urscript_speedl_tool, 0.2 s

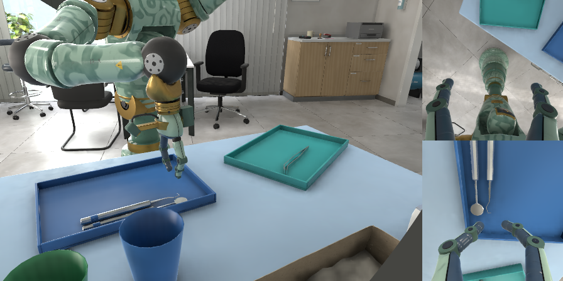R -60 231 445, 4 100 -1, -57 4 82, 19, tips 0 -15 97, 0 15 97. L 69 -55 790, 0 100 0, -60 0 -80, 83, tips 0 50 96, 0 -49 97. Camera 1185, 0 37 93, 100 -1 0

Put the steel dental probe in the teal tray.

speedl(in_tool([0.217, 0.010, 0.004, -0.10, 0.07, 0.23]), a=5) # right
rq_move(196) # right
set_thumb([0.000, 0.000, 0.000]) # right
set_index([0.000, 0.000, 0.000]) # right
speedl(in_tool([0.000, 0.003, 0.000, 0.00, 0.00, 0.00]), a=5) # left
rq_move(0) # left
set_thumb([0.000, 0.000, 0.000]) # left
set_index([0.000, 0.000, 0.000]) # left
